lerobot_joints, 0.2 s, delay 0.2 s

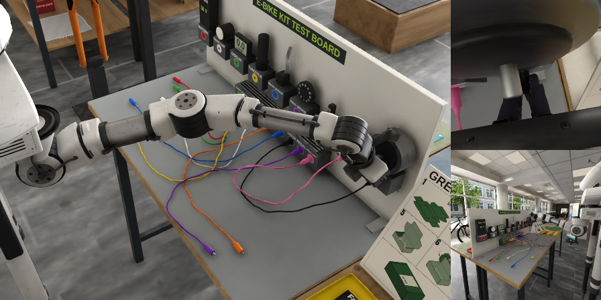R joints 16 103 96 42 -77 -79 -59, 900 -416 173, 51 0 -86, -1 -100 0, 12. Torso joints 603. Base. Camera 141 -952 1036, 40 63 -67, 84 -54 0
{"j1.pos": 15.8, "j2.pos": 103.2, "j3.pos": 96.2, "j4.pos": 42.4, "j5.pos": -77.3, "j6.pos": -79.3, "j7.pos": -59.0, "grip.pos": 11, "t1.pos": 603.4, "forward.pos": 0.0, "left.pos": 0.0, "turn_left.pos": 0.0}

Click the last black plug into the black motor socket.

{"j1.pos": 16.0, "j2.pos": 103.1, "j3.pos": 96.0, "j4.pos": 42.1, "j5.pos": -77.6, "j6.pos": -79.6, "j7.pos": -58.8, "grip.pos": 23, "t1.pos": 603.3, "forward.pos": -0.1, "left.pos": 0.0, "turn_left.pos": 0.0}
